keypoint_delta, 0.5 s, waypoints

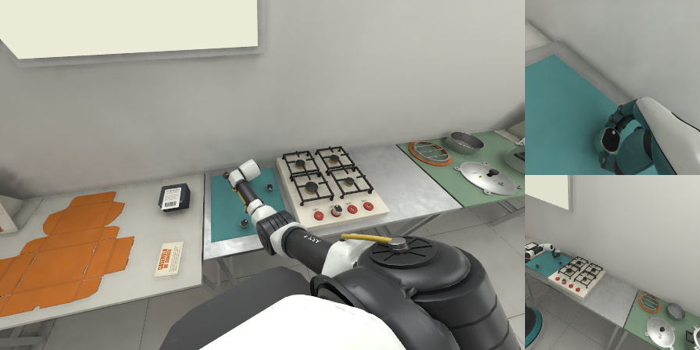R -88 722 584, 1 100 0, -23 0 97, 31, tips 15 23 124, 24 70 125, 6 68 125, -10 40 61, -21 39 56. Base. Head -26 49. Camera 760, 0 75 66, 100 0 0

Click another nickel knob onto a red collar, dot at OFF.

R500436499497500515503500486t502521494i499490498m500490497r500501496l500501497 B500500500
